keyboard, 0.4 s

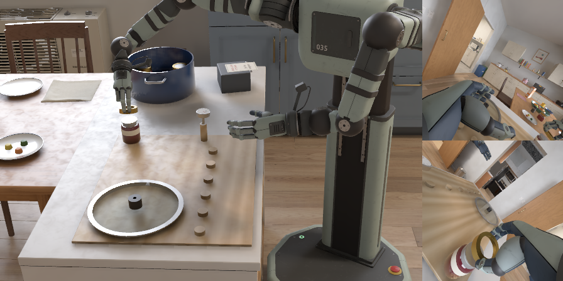R -303 867 1765, 1 97 -24, 5 -24 -97, 50, tips 12 10 104, 20 73 105, 5 72 105, -8 36 47. L 46 739 1410, -71 14 69, 70 1 72, 71, tips 13 2 104, 18 -81 105, 3 -81 105, -11 -82 102. Base. Camera 1792, -2 49 87, 100 5 0

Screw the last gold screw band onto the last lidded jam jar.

R> a2 w2 x15 L> s1
